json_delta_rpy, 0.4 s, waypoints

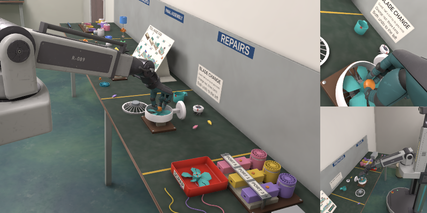R 659 91 87, 0 0 -100, 100 4 0, 15, tips 16 32 121, 25 62 123, 6 63 123, -8 28 64, -17 31 56. Base. Camera -156 -884 712, 58 69 -44, 79 -62 7

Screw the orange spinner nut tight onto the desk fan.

{"arm": {"position": {"x": 0.6, "y": -0.3, "z": 1.7}, "rotation": {"roll": -0.2, "pitch": -0.7, "yaw": -15.5}, "grip": 0.00, "thumb": {"thumb_x": 1.0, "thumb_y": 15.2, "thumb_z": -5.4}, "index": {"index_x": -2.4, "index_y": -9.1, "index_z": -2.0}, "middle": {"middle_x": -0.1, "middle_y": -10.1, "middle_z": -4.3}, "ring": {"ring_x": 0.0, "ring_y": 0.5, "ring_z": -1.6}, "little": {"little_x": 0.6, "little_y": -0.4, "little_z": 0.9}}, "base": {"forward": -0.2, "left": 0.0, "turn_left": 0.0}}
